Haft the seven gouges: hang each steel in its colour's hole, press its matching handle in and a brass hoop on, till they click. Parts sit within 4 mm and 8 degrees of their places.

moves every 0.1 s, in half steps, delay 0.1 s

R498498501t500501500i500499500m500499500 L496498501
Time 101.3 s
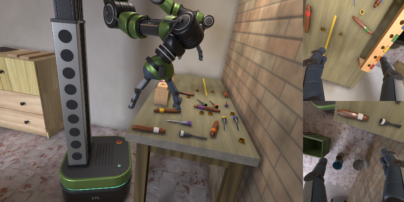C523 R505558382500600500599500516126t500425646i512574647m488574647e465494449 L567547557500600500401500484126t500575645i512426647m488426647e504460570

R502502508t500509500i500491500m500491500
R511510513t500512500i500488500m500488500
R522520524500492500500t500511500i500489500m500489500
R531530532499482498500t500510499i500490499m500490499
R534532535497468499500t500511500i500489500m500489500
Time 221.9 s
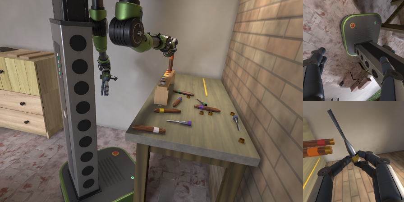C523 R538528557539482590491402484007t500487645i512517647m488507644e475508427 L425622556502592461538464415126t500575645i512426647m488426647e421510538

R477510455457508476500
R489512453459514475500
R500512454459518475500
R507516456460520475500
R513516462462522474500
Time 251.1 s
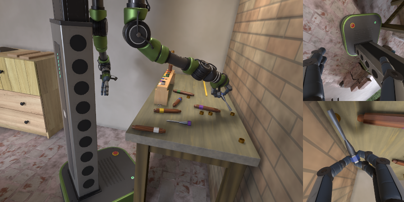C523 R601580483547573550412535533007t500487644i512517648m488507644e483510442 L425622556502592462538464415126t500575645i512426647m488426647e421510538

R431460560540468506500
R420462559540468513500
R416462558538468515500
R413458555537468518500
R412454553535466518500
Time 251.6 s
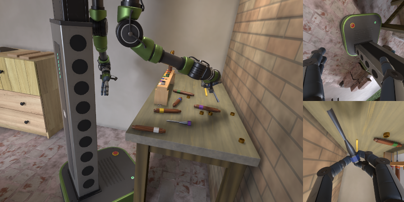C523 R586571497530555578405523521007t500487644i512517648m488507644e476509441 L425622556502592462538464415126t500575645i512426647m488426647e421510538

R411450549534466521500
R412446547533466523500t500514494i500477490m500495498
R412444545531466526500
R411444543528464529500
R410446541524464530500
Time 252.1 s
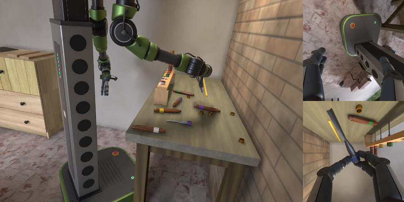C523 R570562507506540591400507504007t500487644i512517648m488507644e470509440 L425622556502592462538464415126t500575645i512426647m488426647e421510538

R408450540520464531500
R406456541519464532500
R406460541517464534500
R405464539515462535500
R405466537513462536500
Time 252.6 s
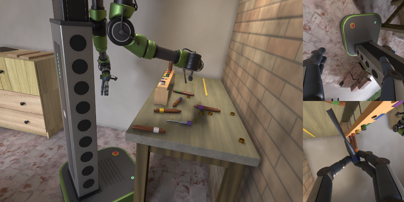C523 R549551516473523594404485476007t500487644i512517648m488507644e468508438 L425622556502592462538464415126t500575645i512426647m488426647e421510538

R407472532511464534500
R412478528508466533500
R429490521504472526500
R449500512502480520500t500511496i500479490m500498499
R470504505t500509497i500480491m500499500
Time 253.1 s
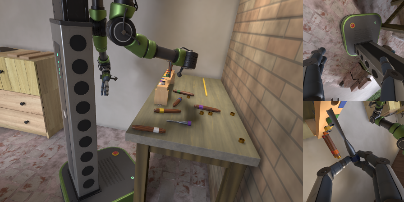C523 R531546522449509586417467455007t500487644i512517648m488507644e468508437 L425622556502592462538464415126t500575645i512426647m488426647e421510538

Rt500508497i500481492
R494500500501498502500m500500499
Rm500501500
hold
Ri500482493m500498500
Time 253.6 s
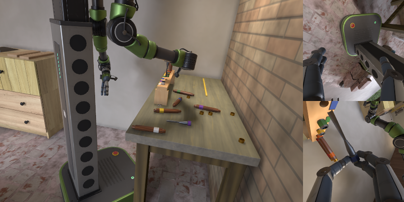C523 R529547522446506584420464452008t500486645i512516647m488507643e469509437 L425622556502592462538464415126t500575645i512426647m488426647e421510538

R500502500
R499508503499500498500t500511496i500482492m500497499
R499514504497500497500
R499518503
R498526501t500512495i500481492
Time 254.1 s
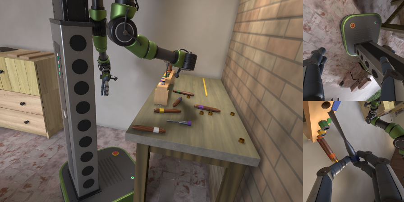C523 R529548523446508584420464452008t500486645i512516647m488505643e470509437 L425622556502592462538464415126t500575645i512426647m488426647e421510538

R497534499
R499548498t500513495m500498499
R499568498
R499584498
R499592498i500480491m500497498
